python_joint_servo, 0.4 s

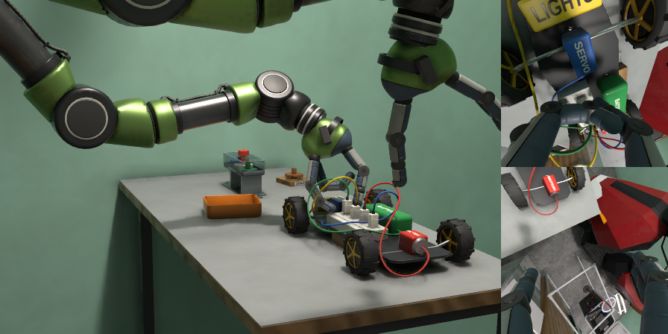R joints -12 68 34 8 -113 14, 811 -51 218, 45 8 -89, 89 -4 45, 126, tips 0 -75 146, 12 74 147, -12 74 147. L joints 17 32 68 45 -55 152, 753 296 69, 25 -40 -88, 95 -9 30, 5, tips 0 19 147, 12 22 97, -12 -28 146. Torso joints 605. Camera 494 -894 359, 7 98 -19, 100 -8 0
right.servo_j([-0.211, 1.180, 0.595, 0.146, -1.975, 0.241])
right.gripper.move(0.126)
right.move_thumb(0.000, -0.075, 0.146)
right.move_index(0.012, 0.074, 0.147)
right.move_middle(-0.012, 0.074, 0.147)
left.servo_j([0.298, 0.550, 1.192, 0.778, -0.965, 2.647])
left.gripper.move(0.005)
left.move_thumb(0.000, 0.019, 0.147)
left.move_index(0.012, 0.022, 0.097)
left.move_middle(-0.012, -0.028, 0.146)
torso.move(0.605)

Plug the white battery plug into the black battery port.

right.servo_j([-0.211, 1.179, 0.597, 0.146, -1.976, 0.241])
left.servo_j([0.296, 0.561, 1.188, 0.767, -0.973, 2.668])
left.gripper.move(0.002)
left.move_thumb(0.000, 0.018, 0.146)
left.move_index(0.012, 0.021, 0.098)
left.move_middle(-0.012, -0.025, 0.146)
